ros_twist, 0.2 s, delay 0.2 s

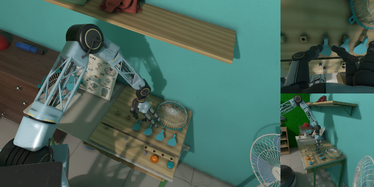R 464 -538 84, -6 -9 -99, -56 -82 11, 25, tips 0 -25 176, 30 124 157, 0 23 178, -30 124 157. Camera -314 -244 1151, 67 -22 -71, -18 -97 14

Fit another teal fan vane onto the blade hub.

twist: {linear: {x: 0.004, y: -0.002, z: -0.066}, angular: {x: 0.00, y: 0.00, z: 0.00}}
gripper: {position: 0.026}
thumb: {thumb_x: 0.000, thumb_y: 0.000, thumb_z: 0.000}
index: {index_x: 0.000, index_y: 0.000, index_z: 0.000}
middle: {middle_x: 0.000, middle_y: 0.000, middle_z: 0.000}
ring: {ring_x: 0.000, ring_y: 0.000, ring_z: 0.000}
